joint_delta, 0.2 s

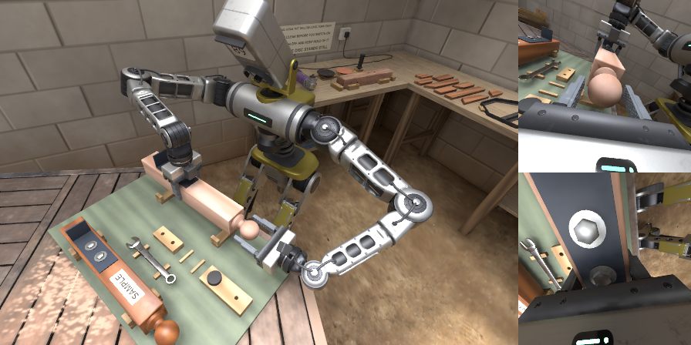R joints 107 27 -102 110 -76 82 -10, 379 -61 128, -1 0 -100, -100 0 1, 64. L joints 52 75 -75 101 -4 64 -103, 379 188 138, 0 -100 0, -99 0 15, 68. Torso joints 323. Base. Camera 711 467 726, -60 -45 -66, -62 78 3

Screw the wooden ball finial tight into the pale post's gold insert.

R506500503503501503503490 L495511504485503526494500 B500500500
